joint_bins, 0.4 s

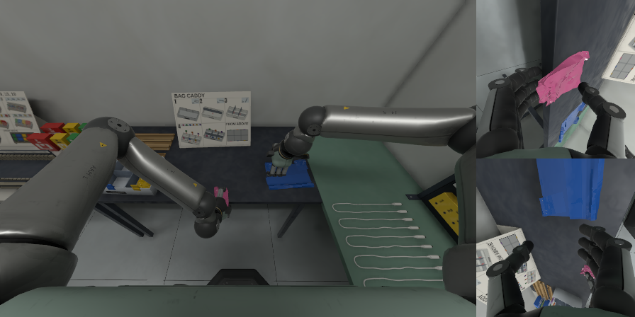R joints 98 41 -106 115 -64 -21 -21, 568 -151 904, 42 10 -90, -91 0 -42, 75, tips 0 -47 145, 23 45 147, 0 46 147, -23 45 147. L joints 87 14 -137 121 -41 -71 -1, 464 64 762, 70 -14 -70, 71 0 71, 62, tips 0 47 145, 23 -32 147, 0 -32 147, -23 -32 147. Torso joints 706. Base. Head 0 49. Camera 133 -1 1430, 66 0 -75, 0 -100 0

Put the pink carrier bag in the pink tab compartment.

128 128 128 128 128 128 128 151 128 128 128 128 128 128 128 128 128 128 128 128 121 136 141 133 110 122 130 92 128 126 128 128 127 128 128 134 128 128 134 128 128 128 128 128 128 128
